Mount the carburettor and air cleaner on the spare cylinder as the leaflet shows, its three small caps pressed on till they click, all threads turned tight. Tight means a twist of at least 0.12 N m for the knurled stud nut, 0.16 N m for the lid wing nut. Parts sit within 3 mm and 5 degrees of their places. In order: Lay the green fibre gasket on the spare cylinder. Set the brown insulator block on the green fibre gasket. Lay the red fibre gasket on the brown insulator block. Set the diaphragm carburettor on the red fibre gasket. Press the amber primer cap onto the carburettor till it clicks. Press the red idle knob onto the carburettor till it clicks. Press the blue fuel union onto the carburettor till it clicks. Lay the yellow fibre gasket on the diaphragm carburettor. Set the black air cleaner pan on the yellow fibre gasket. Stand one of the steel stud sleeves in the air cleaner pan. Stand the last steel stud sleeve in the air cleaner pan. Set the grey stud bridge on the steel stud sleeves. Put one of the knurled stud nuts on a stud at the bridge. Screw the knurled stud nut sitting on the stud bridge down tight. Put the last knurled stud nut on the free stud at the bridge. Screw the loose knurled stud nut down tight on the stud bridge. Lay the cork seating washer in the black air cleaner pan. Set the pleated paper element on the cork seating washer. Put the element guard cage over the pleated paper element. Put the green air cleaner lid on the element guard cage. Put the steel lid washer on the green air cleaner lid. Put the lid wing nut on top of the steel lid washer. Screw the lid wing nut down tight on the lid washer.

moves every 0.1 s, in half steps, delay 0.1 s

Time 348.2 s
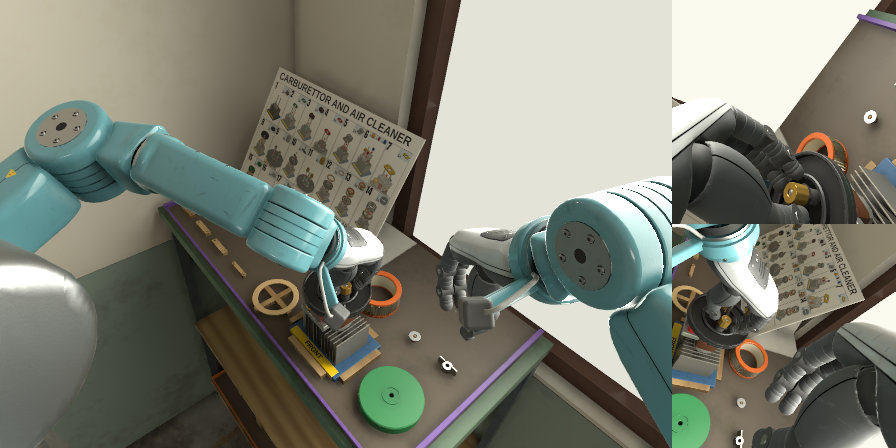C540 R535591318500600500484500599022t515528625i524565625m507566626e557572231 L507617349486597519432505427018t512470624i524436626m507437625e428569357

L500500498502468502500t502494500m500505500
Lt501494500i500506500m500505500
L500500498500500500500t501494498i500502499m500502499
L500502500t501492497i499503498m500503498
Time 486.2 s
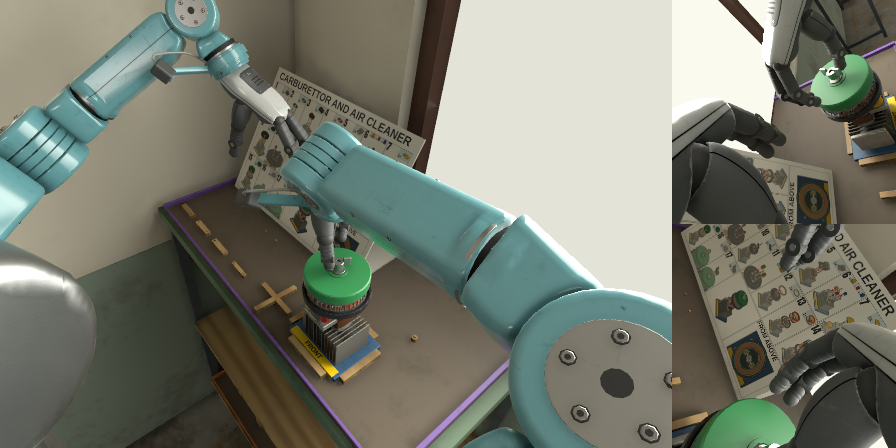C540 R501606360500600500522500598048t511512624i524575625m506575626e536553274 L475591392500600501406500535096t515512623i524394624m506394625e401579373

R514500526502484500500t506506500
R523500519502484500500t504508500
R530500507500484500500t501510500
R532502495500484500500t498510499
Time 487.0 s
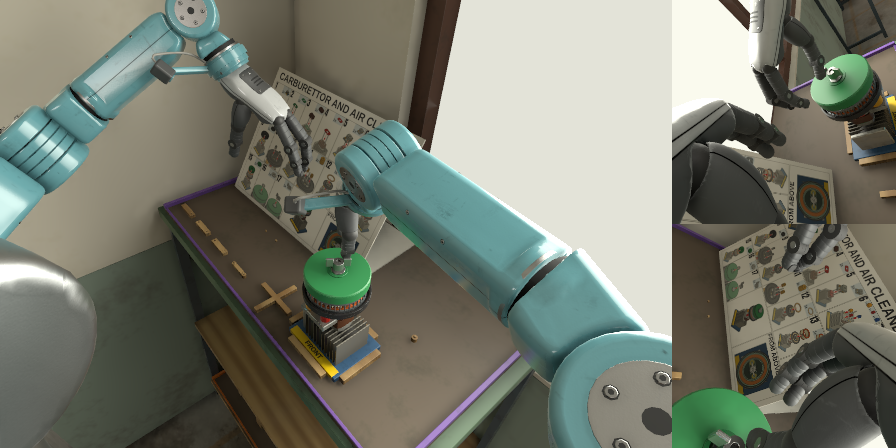C540 R507606361500600500497500600034t519526623i524575625m506575626e543560273 L475591392500600500406500535096t515512623i524394624m506394625e401579373

R479502471500482500500t495493501e507496483
R468502479498482500500t497491501e501496494
R464502490498482500500t500490501
R464502504500484500500t503491501
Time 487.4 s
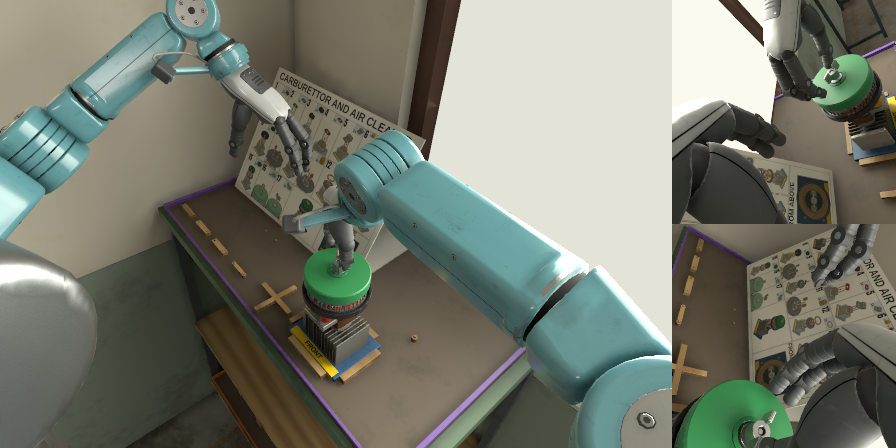C540 R503606356500600500484500599038t509522624i524575625m506575626e545560269 L475591392500600501406500535096t515512623i524394624m506394625e401579373

R468502517500484500500t506494501
R476502526498484500500t507497501
R489500530500484500500t508501501
R501500530500482500500t507505500
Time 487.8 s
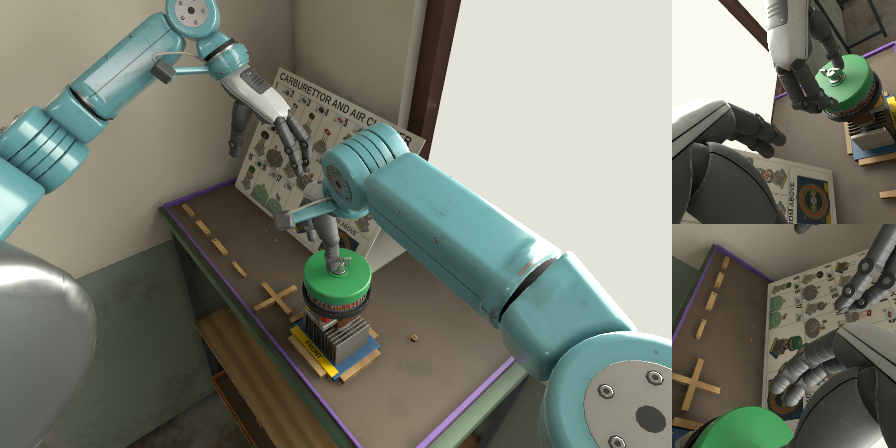C540 R497606360500600500472500596050t513510625i524575625m506575626e543562274 L475591392500600501406500535096t515512623i524394624m506394625e401579373

R514502524500482500500t505509500
R525502516500484500500t501511499
R531502505500484500500t496511499
R533502493500484500500t494508499
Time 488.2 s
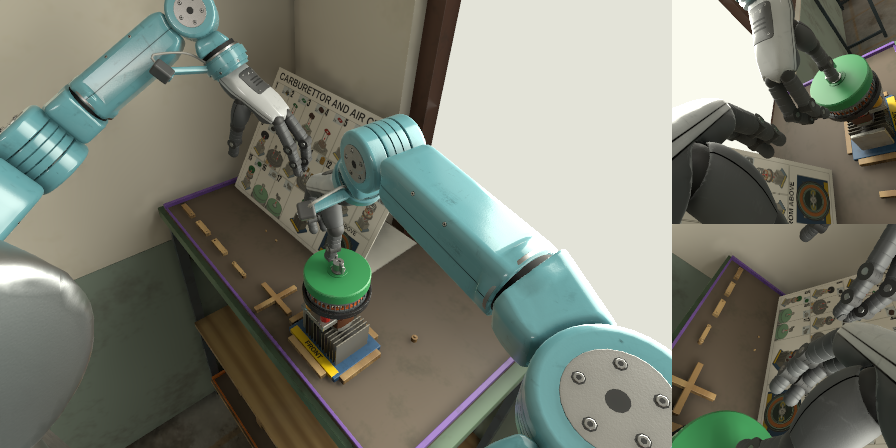C540 R500606364500600500460500591044t523516625i524575625m506575626e542566279 L475591392500600501406500535096t515512623i524394624m506394625e401579373

R529502479502484500500t493505500
R519502469500482500500t492500500
R507504465500482500500t492496500e516502475
R492504465498482500500t494492501e511498480
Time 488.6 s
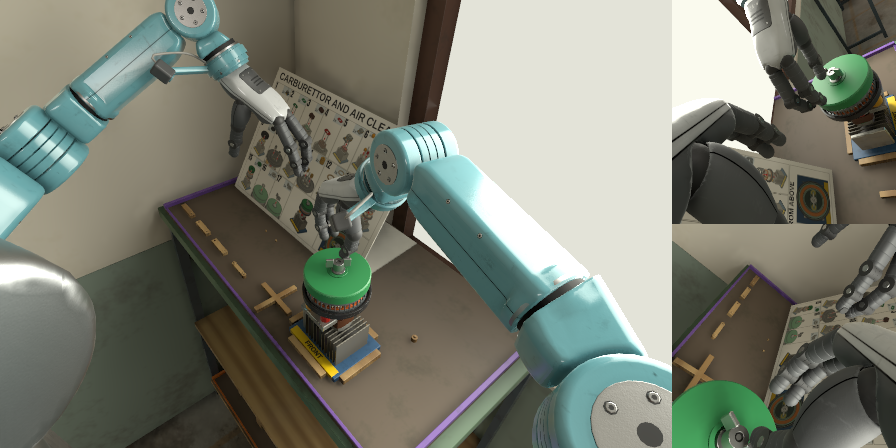C540 R504606360500600501448499586032t516528623i524575625m506575626e546570276 L475591392500600500406500535096t515512623i524394624m506394625e401579373

R481504469498482498500t496490501e507506493
R470504476498482498500t500489502e500504502
R466502489498484500500t503490501
R464500502500484500500t506494501
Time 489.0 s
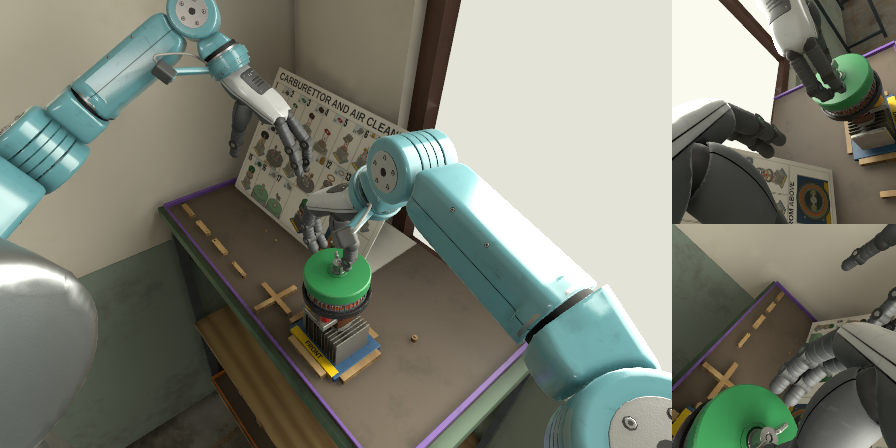C540 R500607355500600500437500578042t507518624i524575625m506575626e547570274 L475591392500600500406500535096t515512623i524394624m506394625e401579373

R468500513500484500500t508498501
R477502522498484500500t509502501
R488502526498482500500t508507500
R502502528500482500500t505511500
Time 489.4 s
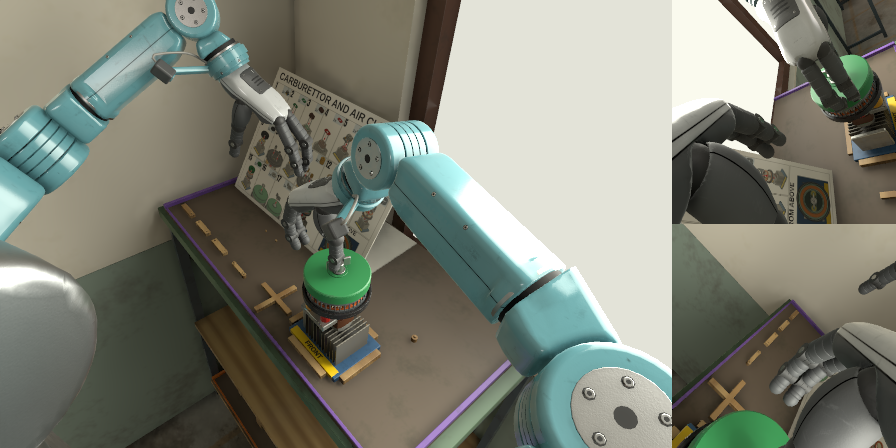C540 R494607358500600500428500570053t516507625i524575625m506575626e544571279 L475591392500600501406500535096t515512623i524394624m506394625e401579373

R516502524500484500500t501513499
R527502516502484500500t496513499
R533504505500482500500t494508499
R533504491500482500500t492504500
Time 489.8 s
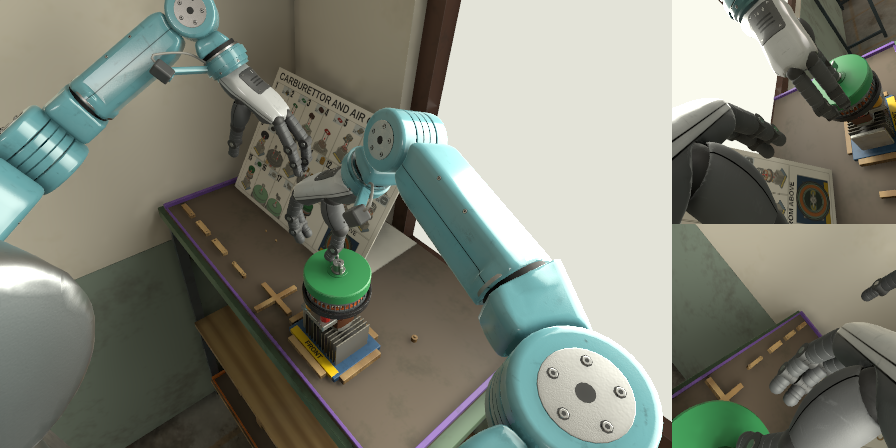C540 R497606362500600500420500560039t524522624i524575625m506575626e541574284 L475591392500600501406500535096t515512623i524394624m506394625e401579373

R527504480500482500500t491499500
R519502469500482498500t491496501
R509504464500484498500t493492501
R496504462498484500500t496489501e513500482
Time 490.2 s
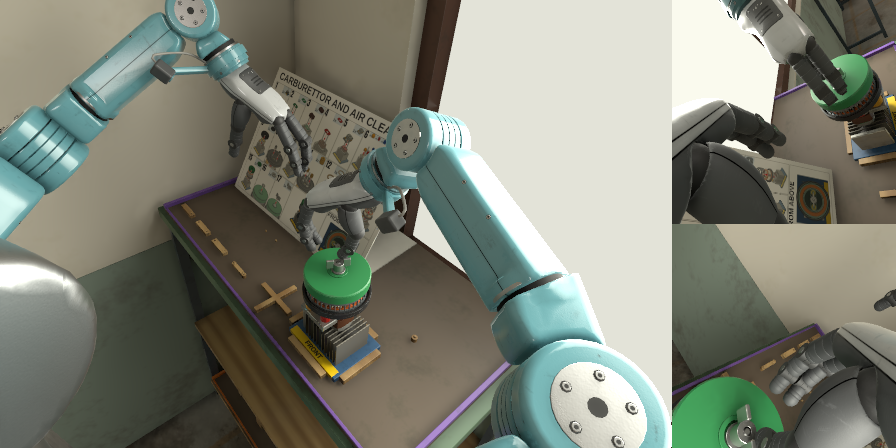C540 R501606357500600501413500549032t513528623i524575625m506575626e543577283 L475591392500600500406500535096t515512623i524394624m506394625e401579373

R484504466498482500500t500488501
R474504474498482500500t504489502
R465502485498484500500t507493501
R465500499498484500500t509497501
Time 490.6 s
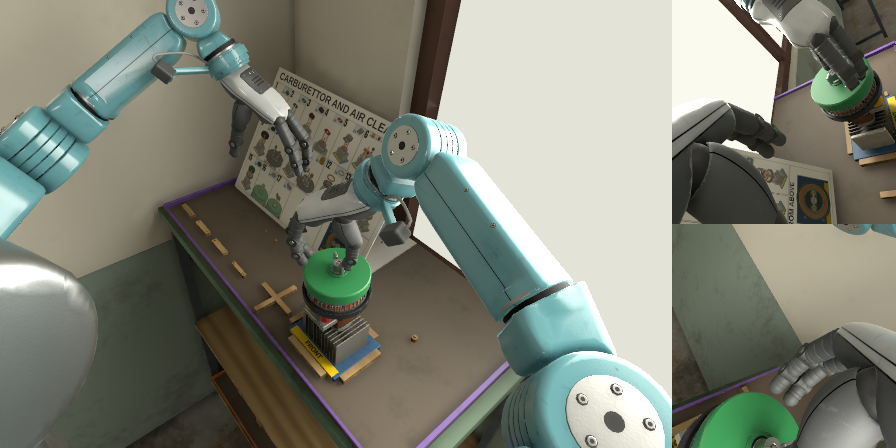C540 R497607352500600501407499538046t507514624i524575625m506575626e545577281 L475591392500600501406500535096t515512623i524394624m506394625e401579373

R472500513498482500500t510502501
R479502522500482500500t508507501
R490502526500484500500t504511500
R502502528500484500500t499515500
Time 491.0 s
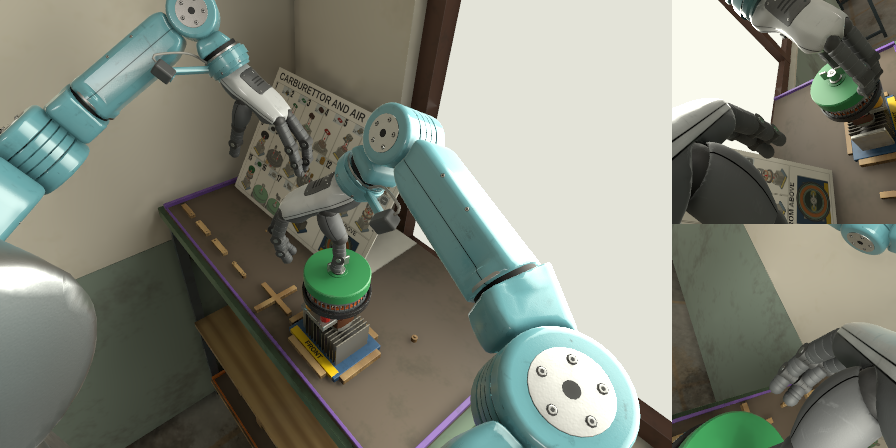C540 R493607354500600500403500526053t522507625i524575625m506575626e540578287 L475591392500600501406500535096t515512623i524394624m506394625e401579373

R516504526500482500500t496515499
R527506518500480500500t490514499
R533508507502482500500t486510499
R534510497502482500500t483506500
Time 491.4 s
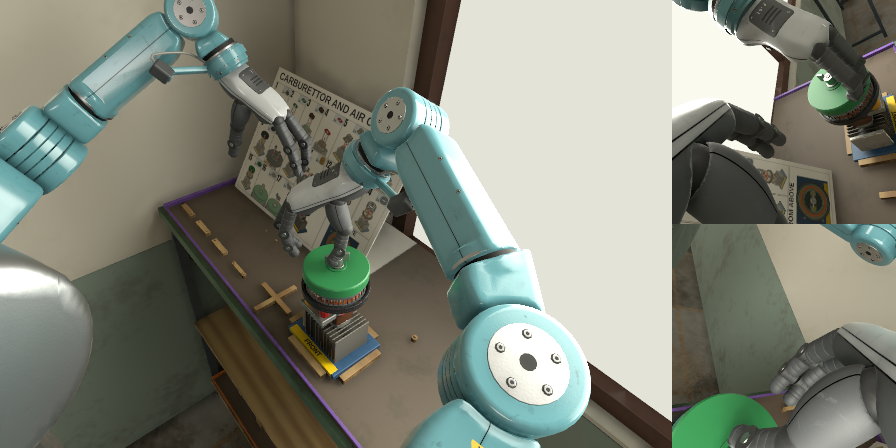C540 R496606357499600500401500514039t531522623i524575625m506575626e535578292 L475591392500600501406500535096t515512623i524394624m506394625e401579373

R528510485500482500500t481501500
R519510477500482500500t480498500e514502488
R513508478500484500500t482494500
R508506489t482491500
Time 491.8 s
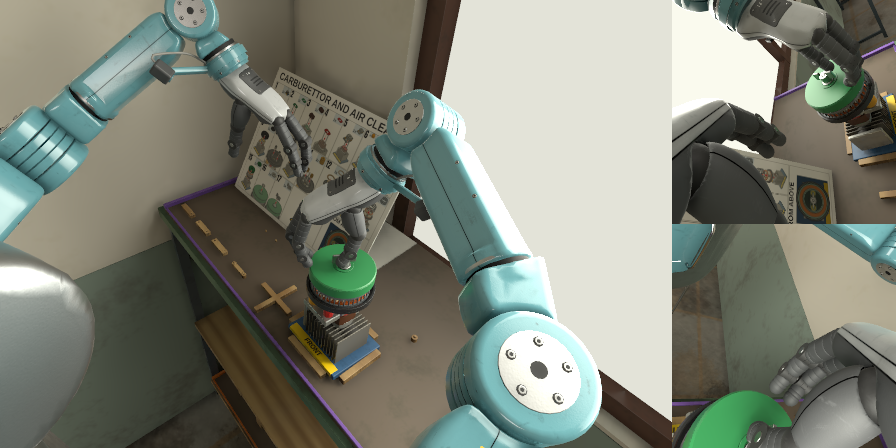C540 R500606353500600500400500502031t520530622i524575625m506575626e537579291 L475591392500600501406500535096t515512623i524394624m506394625e401579373

Rt485488501
Rt487487501
Rt489486501
Rt491487500
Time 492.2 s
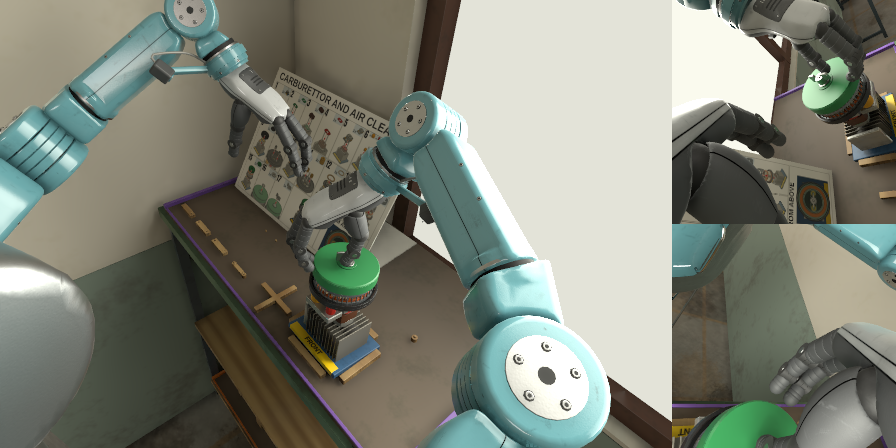C540 R500606352499600500400499500036t511524623i524575625m506575626e538579290 L475591392500600501406500535096t515512623i524394624m506394625e401579373

Rt493488500
R504506501500498498500t496490500
R498506490500492498500t498491500
R493504479500488500500t499492500
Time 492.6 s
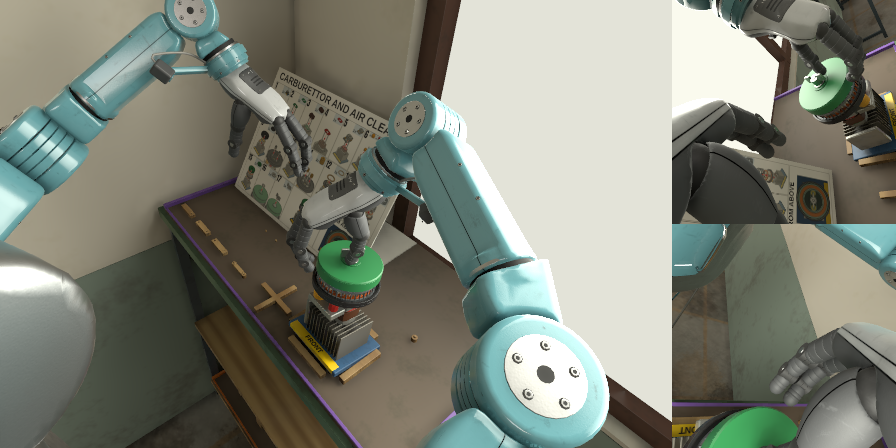C540 R500607352500600500400500498043t508518624i524575625m506575626e538579290 L475591392500600501406500535096t515512623i524394624m506394625e401579373

R493502481500490500500t500494500
Rt503501500
R506498501t506506501
R513494508t506507500
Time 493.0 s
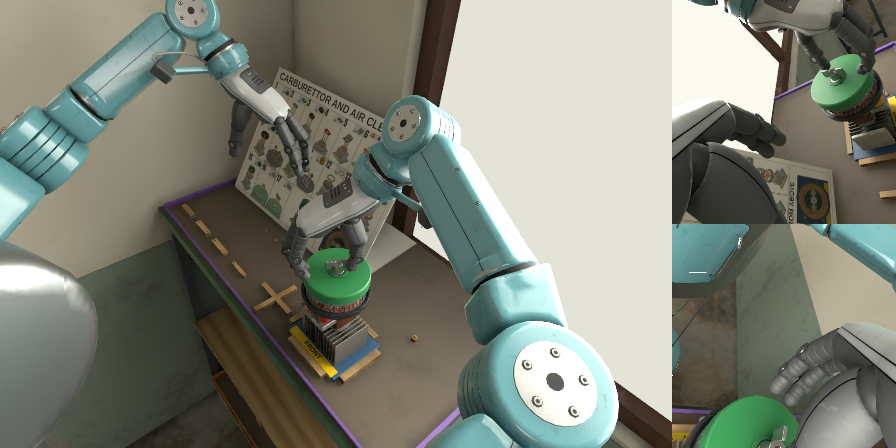C540 R499607349500600500400500493048t510512624i524575625m506575626e539580289 L475591392500600501406500535096t515512623i524394624m506394625e401579373

R514486510
R510478511i500498500m500497500
R510482515t501505500i500495500m500494500
R515492518i500495500
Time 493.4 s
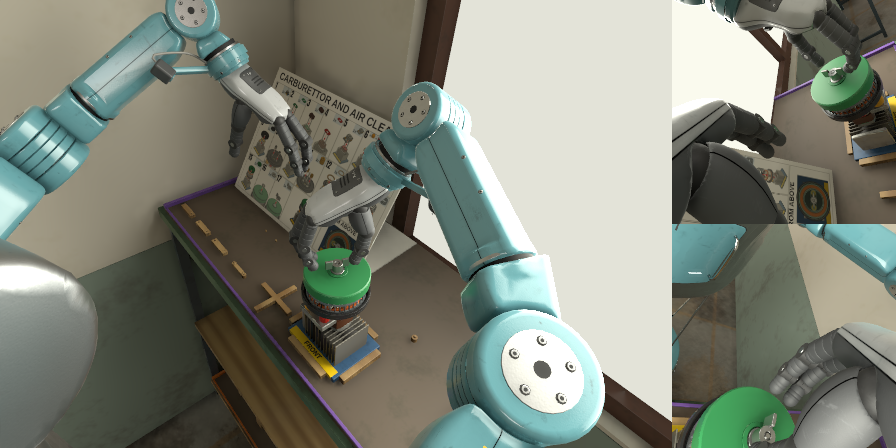C540 R502604351500600500400500493041t514518624i524574625m506574626e537578291 L475591392500600501406500535096t515512623i524394624m506394625e401579373

R510500513i500495500m500495500
Rt500504500
R500500500t500501500i500499500
Rt501507499i500497499m500497499
Rt501500500i500499500m500500499
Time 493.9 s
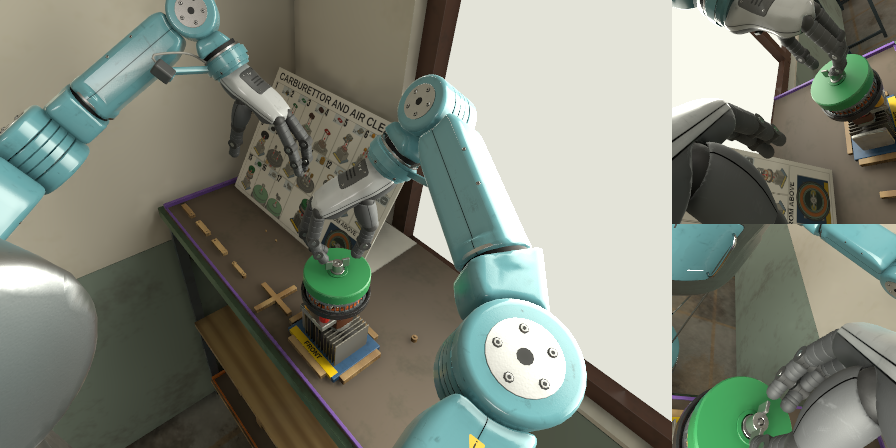C540 R504603353500600500400500493030t515523624i524569625m506568626e534577293 L475591392500600501406500535096t515512623i524394624m506394625e401579373

Rt500505499i500497499m500498499
Rt500499500i500501500m500502500
hold
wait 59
R500500500500540500500e535492462
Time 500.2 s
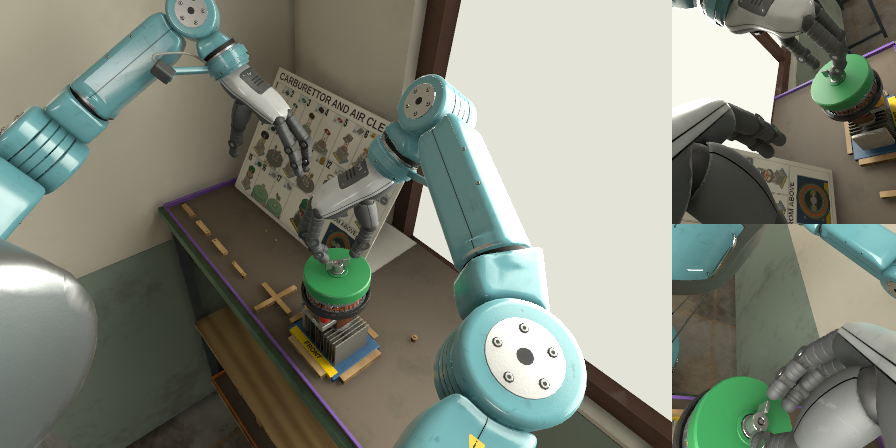C540 R504603353500600500400500493028t515525624i524568625m506569625e534577293 L475591392500600501406500535096t515512623i524394624m506394625e401579373

R500502500500580500500
R501500496500596502500
R500500498500598502500
R500500498500598502500e533464428 Le500500500
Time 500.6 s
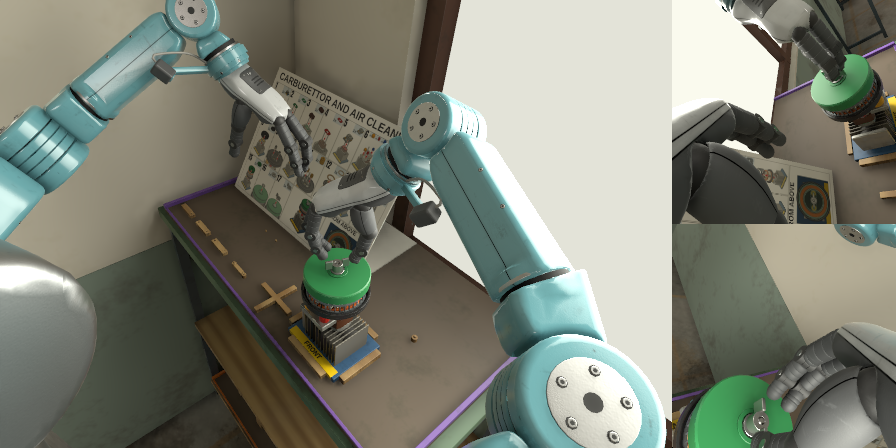C540 R504603353501600500408501538028t515525624i524568625m506569625e544576282 L475591392500600501406500535096t515512623i524394624m506394625e401579373

R500500498502596502500
R499502496502588502500
R498508498502572502500
R498518500500542500500
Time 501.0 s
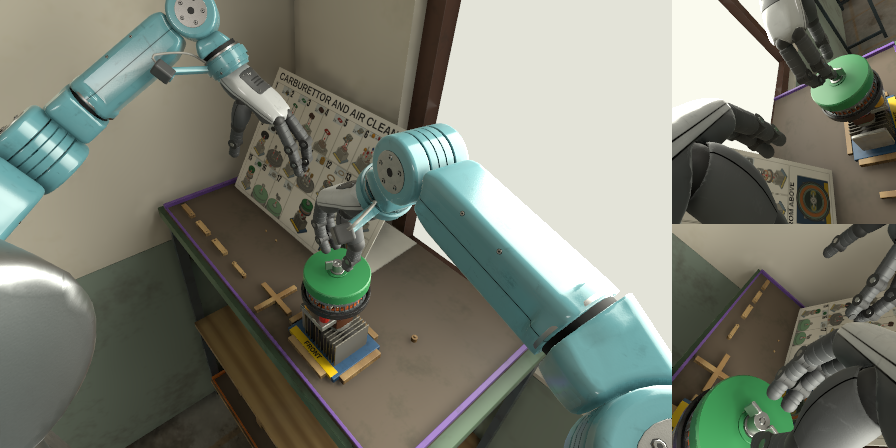C540 R504604353500600500454500589028t515525624i524568625m506569625e548567269 L475591392500600501406500535096t515512623i524394624m506394625e401579373

R500526500500514500500t500501500i500499500m500498500e498494498
R500518500t500504500i500497500m500496500
R500506500
Ri500497500m500496500
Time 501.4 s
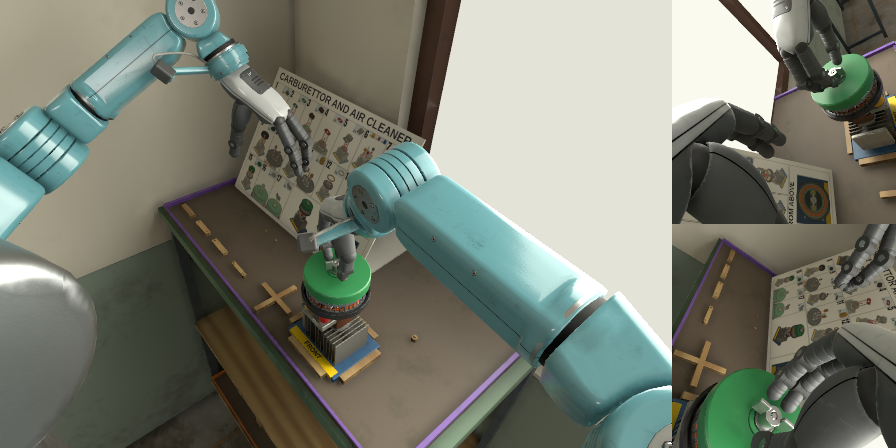C540 R503608353500600500471500596026t515526624i524567625m506567625e548565267 L475591392500600500406500535096t515512623i524394624m506394625e401579373

Rt500503500i500497500m500496500
Ri500497500m500496500
Rt500503500i500497500m500496500
Rt499503500i500496500m500496500
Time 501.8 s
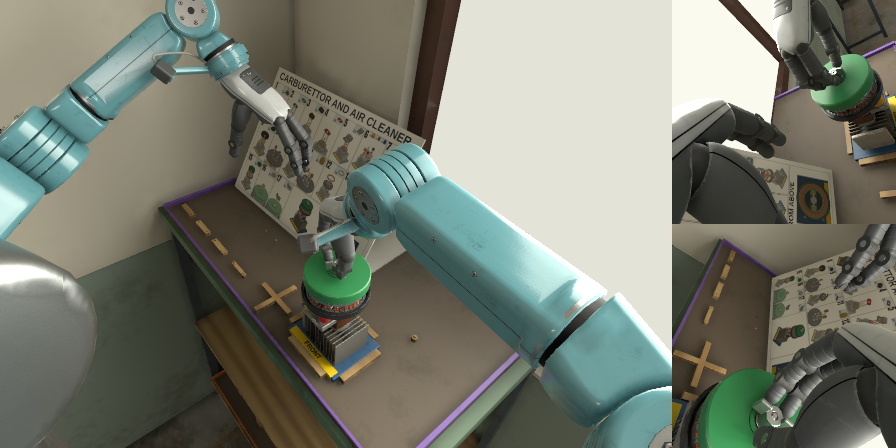C540 R503608353500600500471500596017t516530624i524563625m506562625e548565268 L475591392500600501406500535096t515512623i524394624m506394625e401579373

Rm500496500
Rt500503500i500496500m500496500
Rt500503500i500496500m500495500
Rt500503500i500496500m500501500
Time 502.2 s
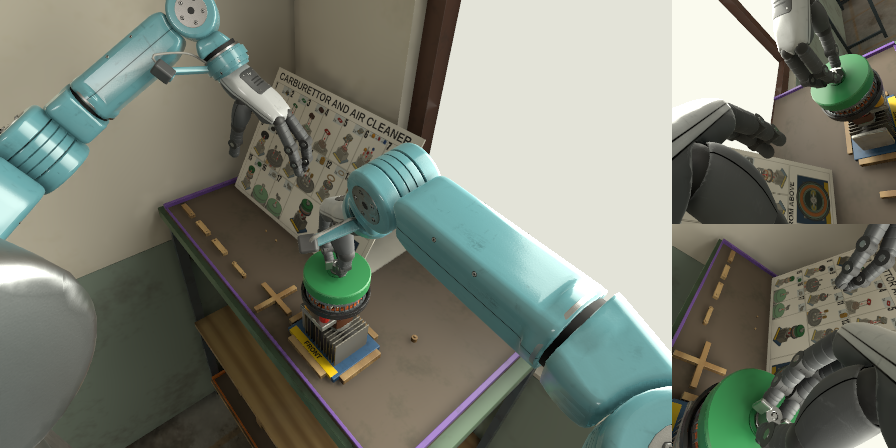C540 R503608353500600500471500596010t515533624i524559625m506558625e548565268 L475591392500600501406500535096t515512623i524394624m506394625e401579373

Rt500503499i499499499m500498499
Rt501513496i498495498m500494497
Rt502521492i498491496m499489494
Rt502516494i499492497m499491496
R500500500500508500500i499492497
R500500500500542500500
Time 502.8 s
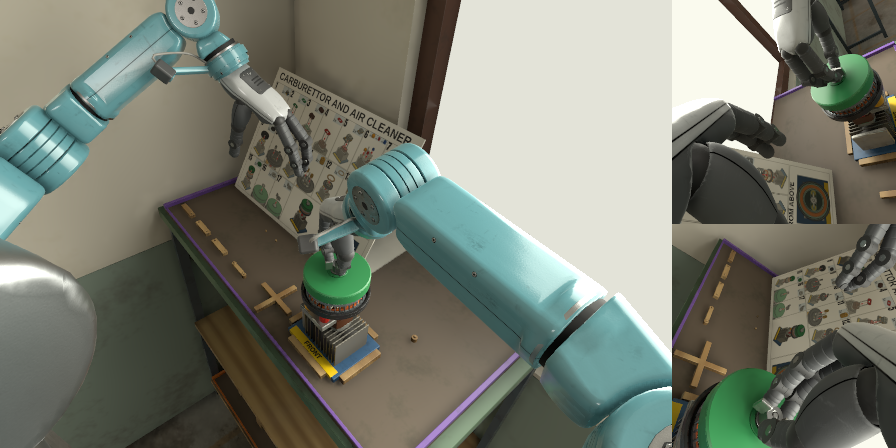C540 R503608353500600500471500596006t515536623i524557625m506556625e548565267 L475591392500600501406500535096t515512623i524394624m506394625e401579373

R500500500500576500500
R498500500500598500500e446434519
R498500500500610500500t502516494i498492497m500491496
R500498502502586500500
